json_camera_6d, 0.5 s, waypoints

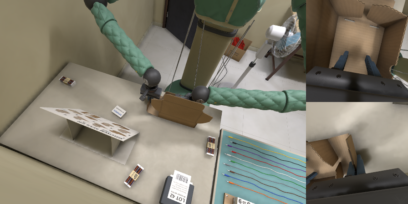R -15 -7 960, -5 54 84, -95 -29 13, 2. L 154 48 956, -38 40 83, 31 -79 52, 51. Base. Camera 1641, 5 -53 -84
{"right": {"position": [-0.015, -0.007, 0.960], "rotation": [-0.311, 0.794, -0.522, -0.949, -0.286, 0.130], "gripper": 0.002}, "left": {"position": [0.154, 0.048, 0.956], "rotation": [-0.872, -0.457, -0.174, 0.312, -0.794, 0.522], "gripper": 0.051}, "base": [0.000, 0.000, 0.000]}

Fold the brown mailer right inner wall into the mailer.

{"right": {"position": [0.027, -0.019, 0.917], "rotation": [-0.311, 0.793, -0.524, -0.939, -0.342, 0.041], "gripper": 0.000}, "left": {"position": [0.154, 0.053, 0.964], "rotation": [-0.875, -0.454, -0.169, 0.310, -0.793, 0.525], "gripper": 0.051}, "base": [0.000, 0.000, 0.000]}
